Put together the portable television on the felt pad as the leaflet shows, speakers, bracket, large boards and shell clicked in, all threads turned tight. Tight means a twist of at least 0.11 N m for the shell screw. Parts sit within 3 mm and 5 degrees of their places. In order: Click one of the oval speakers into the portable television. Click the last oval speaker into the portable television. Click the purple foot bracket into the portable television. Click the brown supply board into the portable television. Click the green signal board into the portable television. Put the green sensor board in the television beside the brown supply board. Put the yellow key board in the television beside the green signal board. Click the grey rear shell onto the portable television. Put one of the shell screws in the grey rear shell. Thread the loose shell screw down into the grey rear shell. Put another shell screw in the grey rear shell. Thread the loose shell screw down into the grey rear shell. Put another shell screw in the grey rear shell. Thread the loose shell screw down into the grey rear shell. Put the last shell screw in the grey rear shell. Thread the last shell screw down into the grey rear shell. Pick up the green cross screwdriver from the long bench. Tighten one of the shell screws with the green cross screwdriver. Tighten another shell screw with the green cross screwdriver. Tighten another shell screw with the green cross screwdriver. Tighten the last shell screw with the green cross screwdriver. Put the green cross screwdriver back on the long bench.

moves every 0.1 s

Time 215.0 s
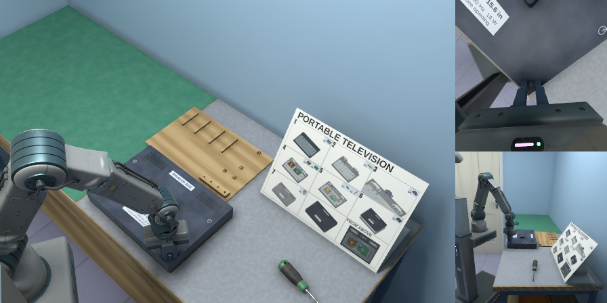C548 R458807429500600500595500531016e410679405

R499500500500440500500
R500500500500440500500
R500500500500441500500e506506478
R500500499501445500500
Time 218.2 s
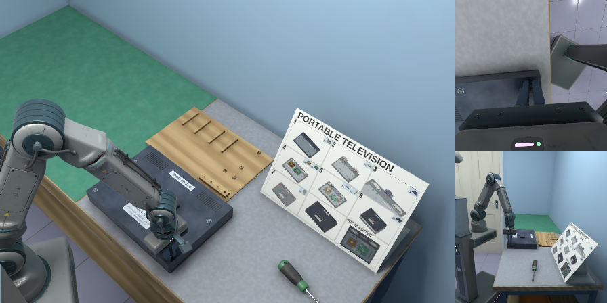C548 R457808429499600500424500435008e405678425

R500500500499559500500
R500500500499559500500
R500500500499560500500e497503516
R500500500500560499500
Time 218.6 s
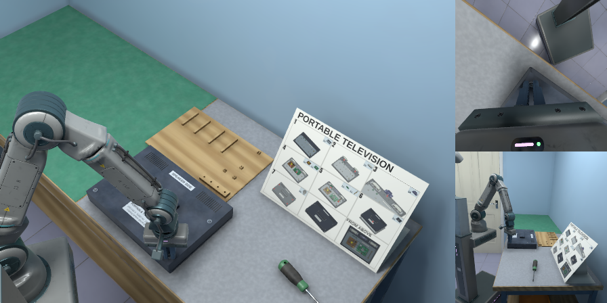C548 R457808429499600500401499513008e404679433

R500500500500559499500
R500500500499559500500
R500500500499556500500
R500500500500536500500
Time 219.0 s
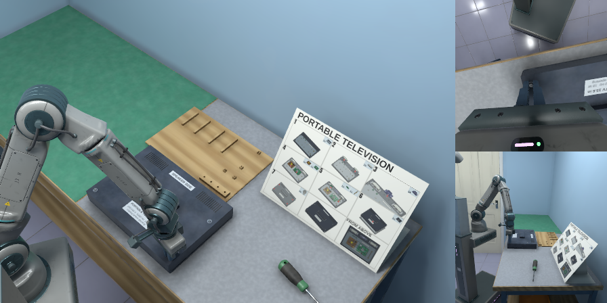C548 R457808429500600500440500580008e402682441

R500500500500515500500
hold
hold
R500500500500499500510
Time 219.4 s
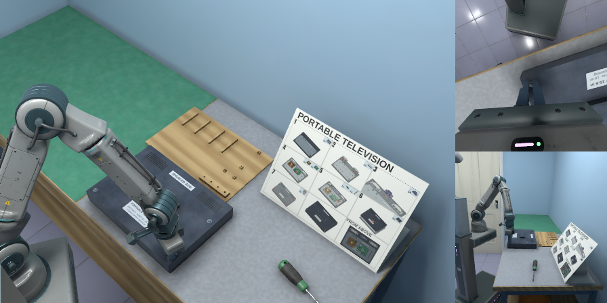C548 R457808429500600500445500583008e402682442

hold
hold
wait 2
R500498500
R500494500
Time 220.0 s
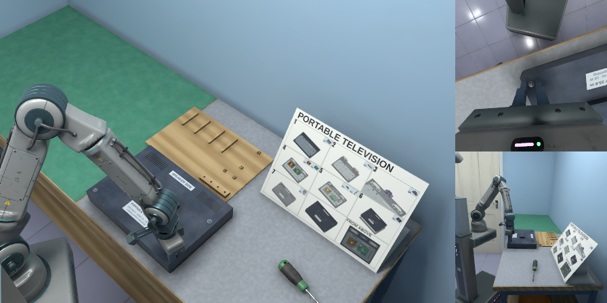C548 R458807429500600500444500583018e402682442

R500489500
R501486500500499499500
R505485501500492496500
R511486501501483492532
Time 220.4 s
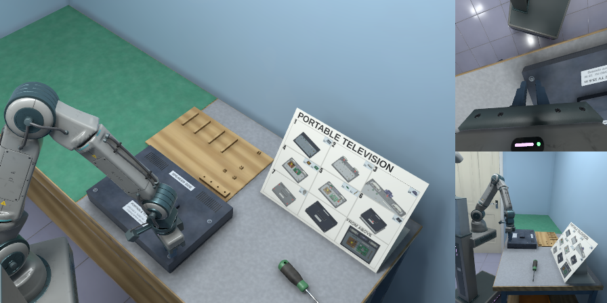C548 R459802430503600500438502579018e398679440

R521489500500469486500
R528491500498459481500
R530493502494456479500
R529494502492458479500
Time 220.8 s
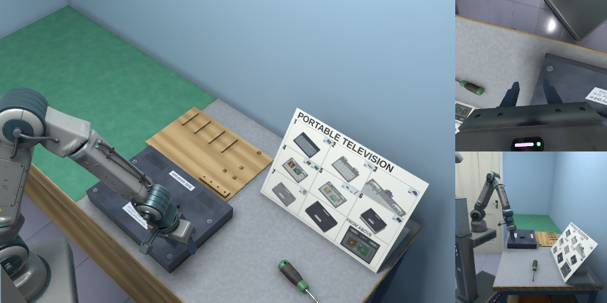C548 R470798430528596504409525534050e396675431

R526494502490461480500
R525494500489465481500
R522494501488468482500
R524494501485467480500
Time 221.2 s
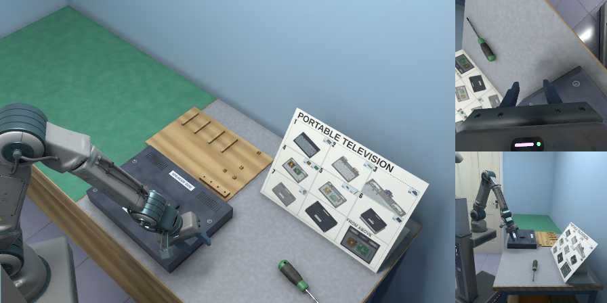C548 R480796430549587509415550483050e399674418

R529493502479462477500e515504475
R532493502474459476500e516507491
R533494505469458479500e516508505
R532496502465459484500e516509512
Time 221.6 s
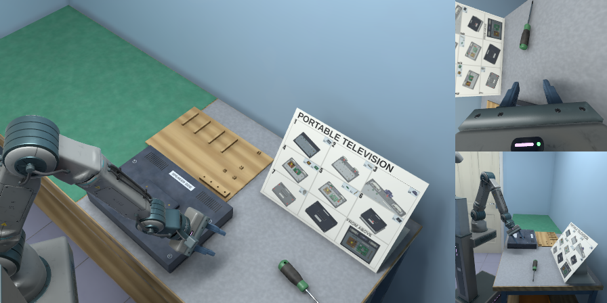C548 R493793431568572513460552424050e406676412

R532498501462459488500
R532499501460460490500
R532500500458461491500
R531501500456462493500
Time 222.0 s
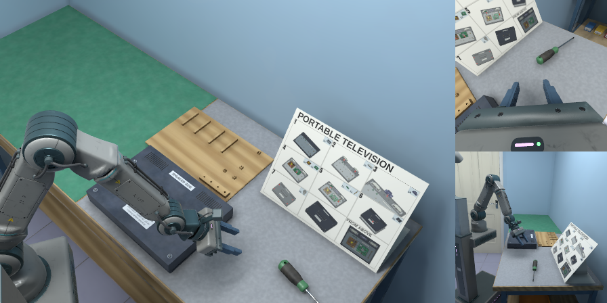C548 R506793432571569512517500401050e412681420

R530504499454463496500
R527506498455468499500
R521506498462477501500
R515506498468484503500
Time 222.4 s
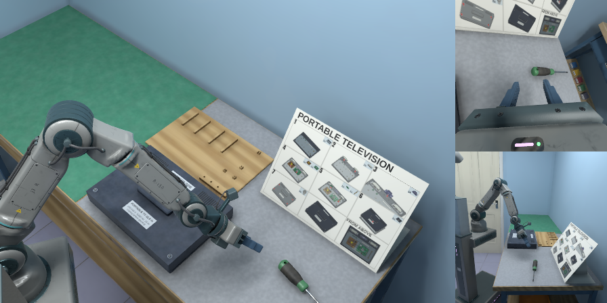C548 R516796431569572500553449432050e416688435

R513506497471486504500
R513507497472486505500
R513507497472486506500
R513506498472486507500
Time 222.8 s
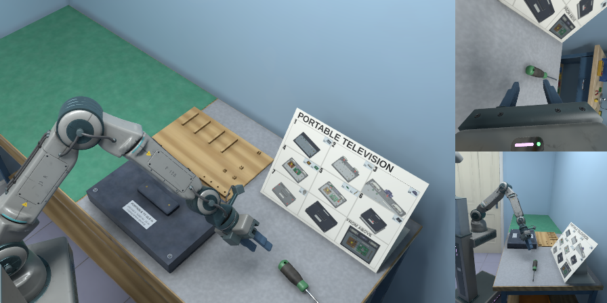C548 R521798430565574483568433469050e418695447

R513506498472486508500
R513506497472486509500
R513506497472486510500
R513506497473486511500
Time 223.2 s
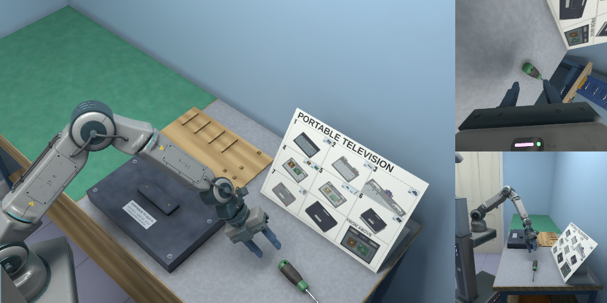C548 R527801429560572467579439511050e422703452

R513506497474487512500
R515507497470485516500
R519509497463481522500
R520509497463481523500
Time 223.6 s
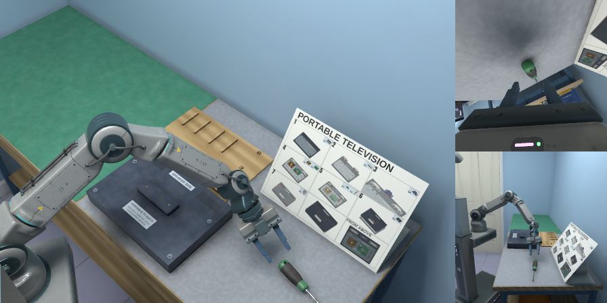C548 R533803428554568450583468546050e430712451

R515506497471485519500
R508503499482491512500
R503500499492496505500
R501500500
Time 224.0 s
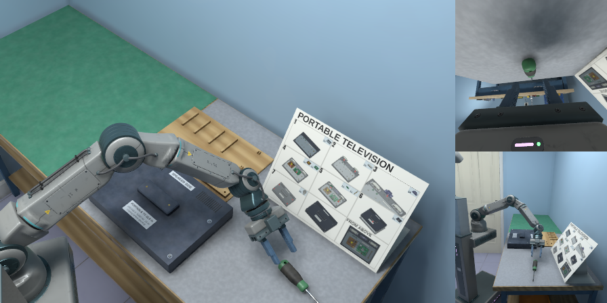C548 R537805427549561438578501563050e435721452

R500500500500500500500
hold
hold
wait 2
R503503496
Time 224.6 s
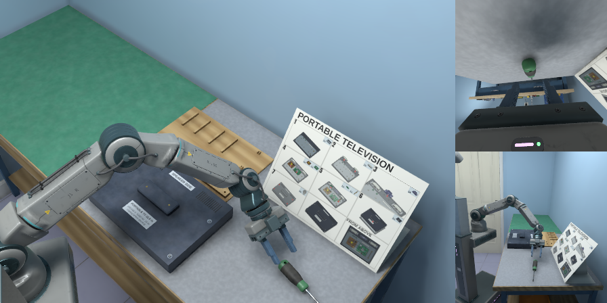C548 R537805427549562438578501563050e435721452

R506508492
R508514487
R509518487
R506520490
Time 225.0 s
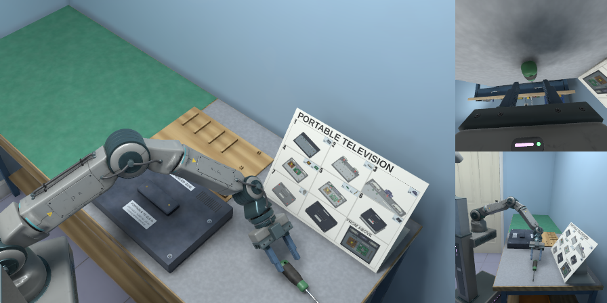C548 R540810423549562438578501563050e439725450

R503519496
R500515500
R500510500
hold
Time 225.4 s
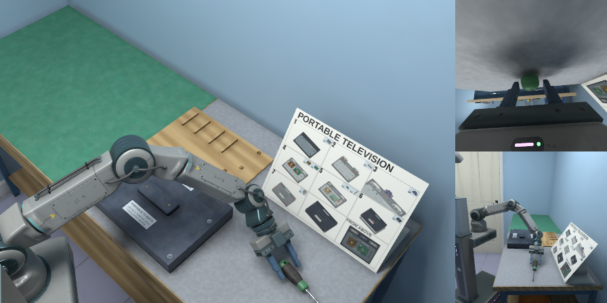C548 R541817422549562439578500563050e440730450

hold
hold
hold
R500500500500500499460
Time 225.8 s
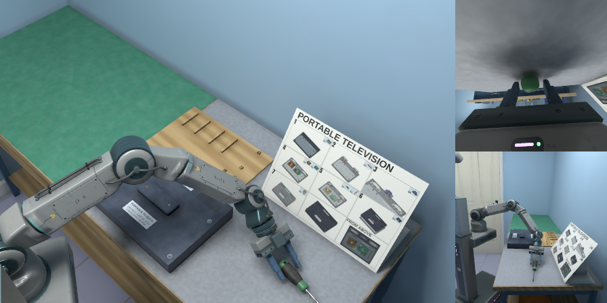C548 R541817422549562439578500563050e440730450

R500500500500500499460
R500500500500500500467
hold
R500499500
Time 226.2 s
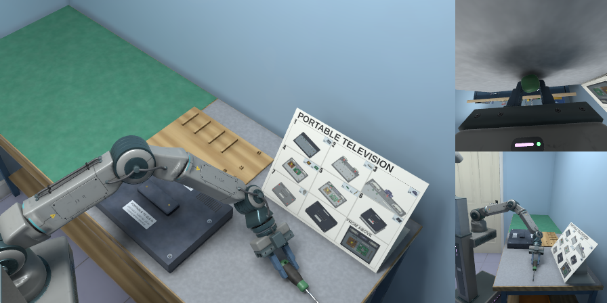C548 R541817422550561439578500563032e440730450

R500496500501500500500
R500489500502501500500
R500472500506501501500
R501455500512502503500
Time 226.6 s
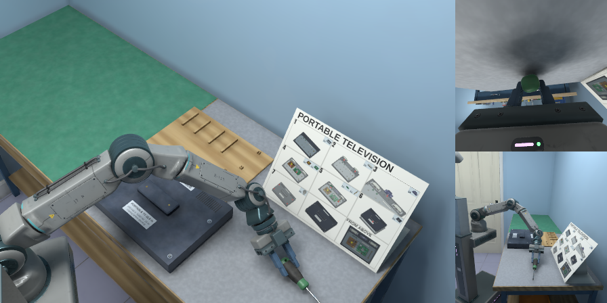C548 R541813422549564441578498562032e440726448

R499439500519503505500
R495435503524504507500
R484441511525504508500
R473453518524504508500
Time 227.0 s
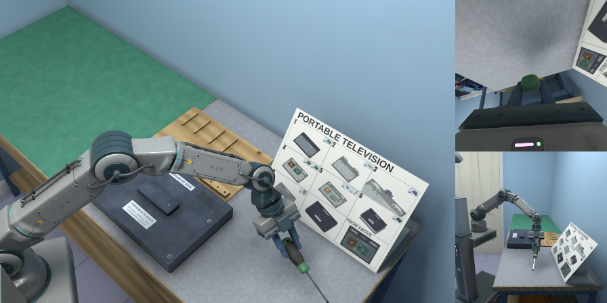C548 R539788423539583461582487556032e436706430

R464464524522505508500
R459470526521505508500
R457474525521505509500
R458475523521505509500
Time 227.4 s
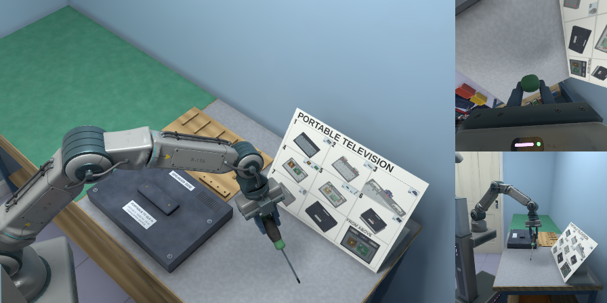C548 R523775433528595486587481545032e425691420

R460477521521505510500
R460479520520505510500
R461481519520506511500
R462482518520506511500
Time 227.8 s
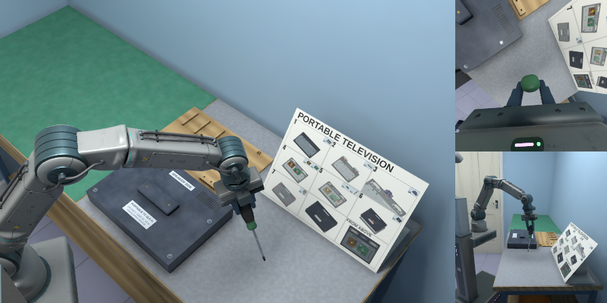C548 R507766441515598512593482533032e417683412

R463485517520505512500
R463487515520505512500
R464491514519505512500
R466494513518505512500
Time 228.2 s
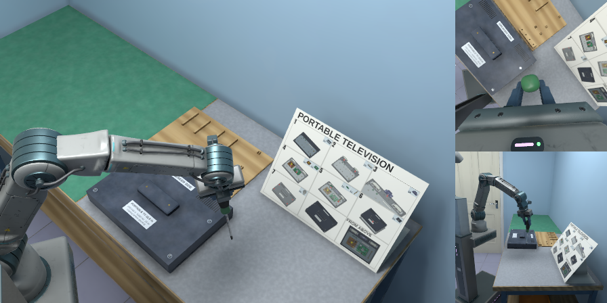C548 R494760447503594535596488524032e410678406

R470500512516504511500
R474505511513503509500
R481507508509502506500
R488505505505501504500
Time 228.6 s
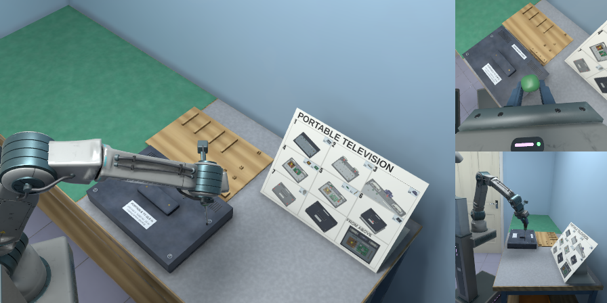C548 R481761452492583555599498517032e407677402

R495503502
R499501501501500501500
hold
hold
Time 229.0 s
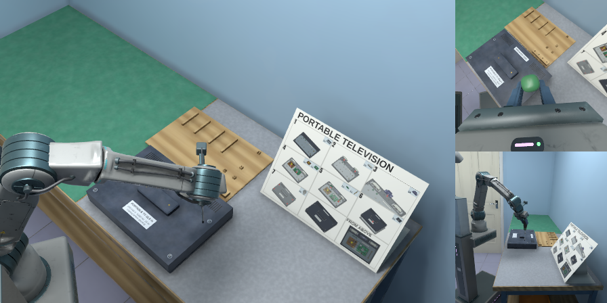C548 R480762453491582556599500517032e407677402

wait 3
R502501503500500500508
R504503508499500500500
R508505513
R509506515499501499500
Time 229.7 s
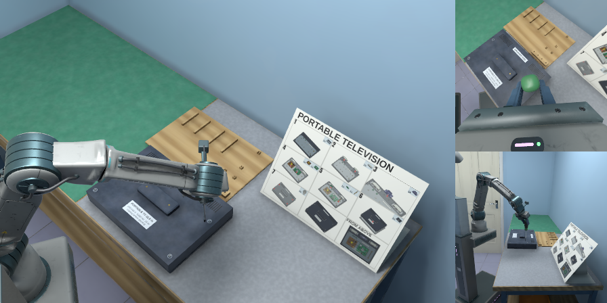C548 R482763456491583556599500517033e409678403

R507507511
R503506505
R501507501
R500507500e504503497
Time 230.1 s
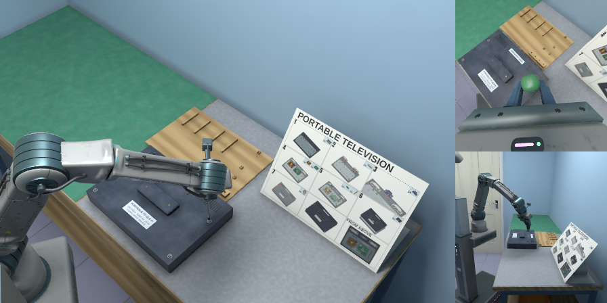C548 R484766459492583555599499516033e412679404

R500507500e504503497
R499507500499500500500e503502498
R500508500497500500500
R500510500493500500500
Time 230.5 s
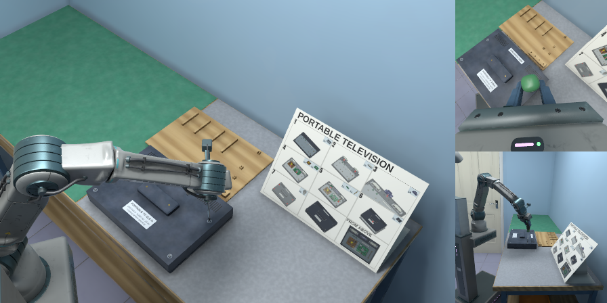C548 R483766459492583555599499516033e412680403

R500511499488500499500
R500511498482500498508
R501512498478500497500
R501511498476500497500
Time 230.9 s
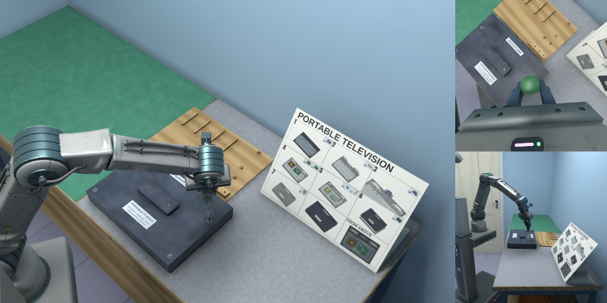C548 R484768458494593537599499516033e410679409

R500509498476500496500
R500505498477500497508
R500503498481500497500
R500503498485500498500
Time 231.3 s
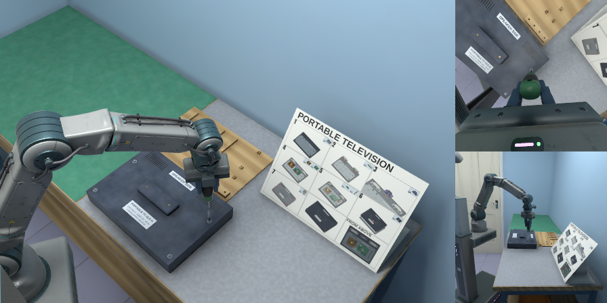C548 R484770458499600508599500516032e409679419

R500503498491500499500
hold
hold
R500503499499500500500
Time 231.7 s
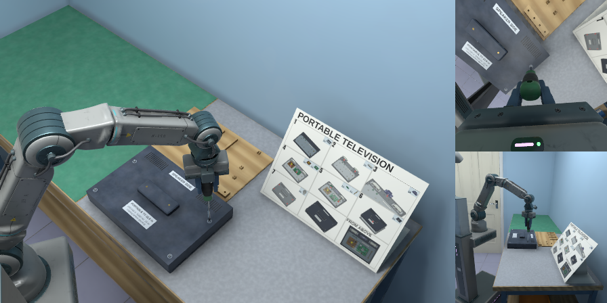C548 R484769457500600501599500516032e409680421

hold
hold
hold
R499504497501520500490
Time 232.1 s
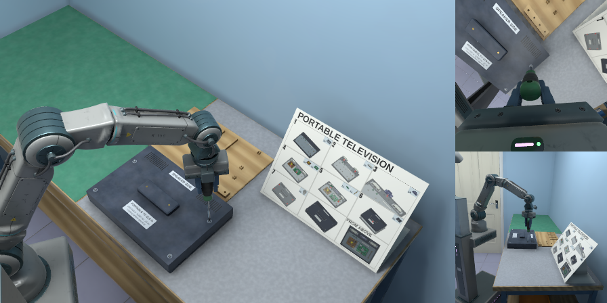C548 R484769457500600501599499516032e409680421

R499504496502541500500
R498504498502552500500
R499504500500553501500
R499504501499553501500
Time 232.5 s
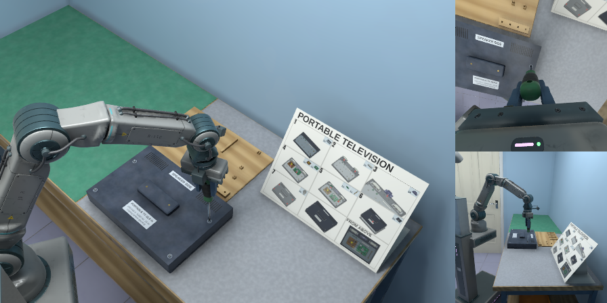C548 R483770457501600503589500454032e407679424

R498504501500554500500
R498504501500554500500
R499504502499553500500
R500504502499553500500e498502510
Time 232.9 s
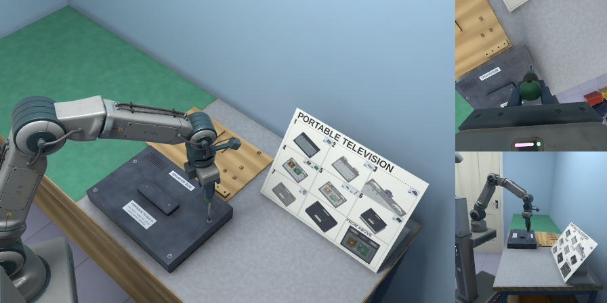C548 R483770457502600501534500406031e404678429

R500504502500553500500
R501504501500553500500
R501504501500551500500
R501504501499538500500
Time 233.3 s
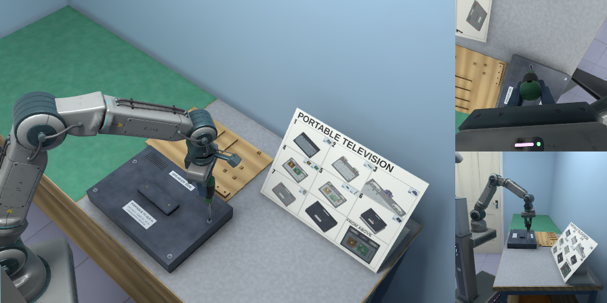C548 R483770458502600499463500407031e403679433

R500504500500524500500
R501504500500515500500
R501504500499513500500
R500504500499513500500
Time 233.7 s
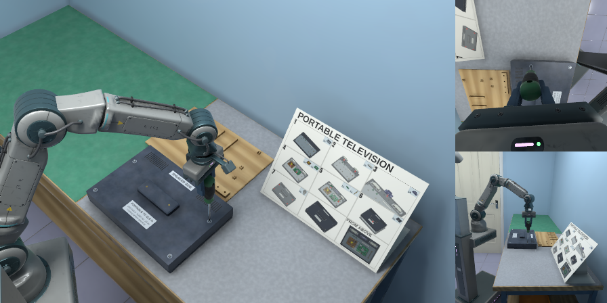C548 R483770459502600499440500420031e403680435

R500504500500513500500
R500504499500511500500
R501504500499508500500
R501504500499505500500
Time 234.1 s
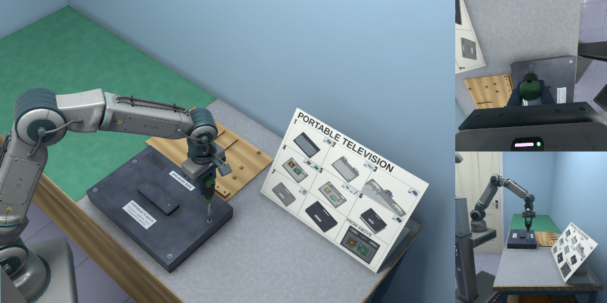C548 R483770459502600499429500430031e403680436

R500504499500505500500
R500504499500505500500
R500504499500505500500
R500500500500500500500
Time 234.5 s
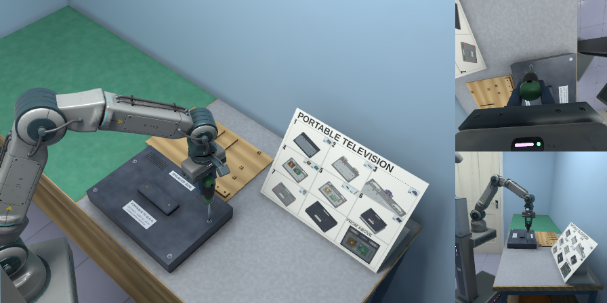C548 R483770459502600498425500434031e403680436

R500500500
hold
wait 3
R500499500
R500497500
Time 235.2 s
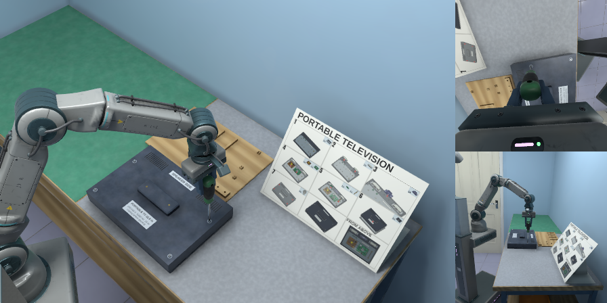C548 R483770459502600499426500433031e403680436

R500494500
R499492501500498500500
R497492503500494500500
R490489508500484500500
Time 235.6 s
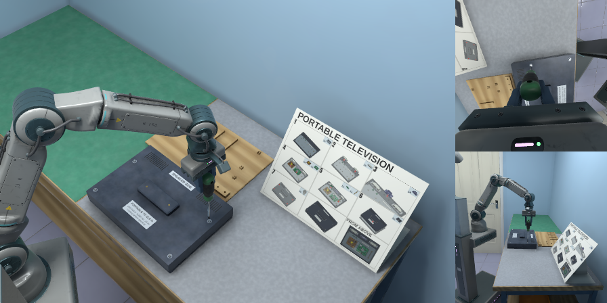C548 R482767459502600499429500430031e402679435

R482487514500473501500
R473487521500461501500
R468491525500452501500
R466495527500448501500
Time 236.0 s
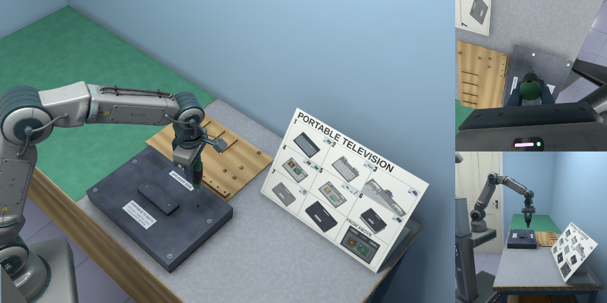C548 R473762467501600499472500404031e396676433

R466498527500447501500
R467499527500447501500
R467499526500447501500
R467500526500447501500
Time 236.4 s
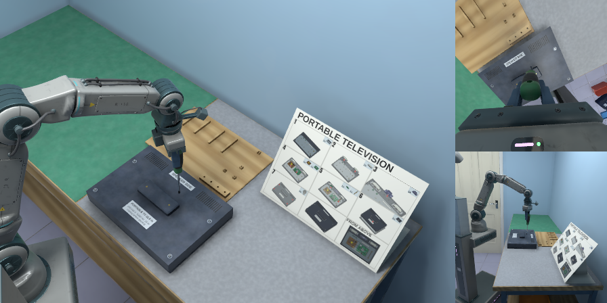C548 R459762478500600500545500411031e390673431

R467500527500446501500
R468499527501446501500
R468499527501447501500
R468499526501447500500
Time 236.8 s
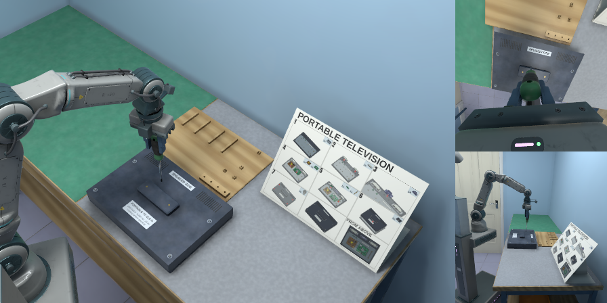C548 R446762489499600500594501467031e387672431

R467500527501447500500
R467500527502448500500e499500500
R468502527502450501500
R470505525501455500500
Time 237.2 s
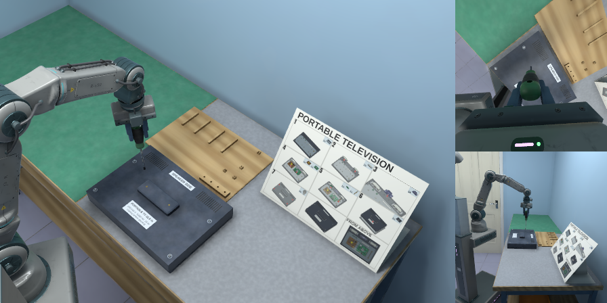C548 R432762500498600501592501539031e386672431

R471507524501462500500
R477507519501473500500
R486505512501484500500
R494503505500492500500
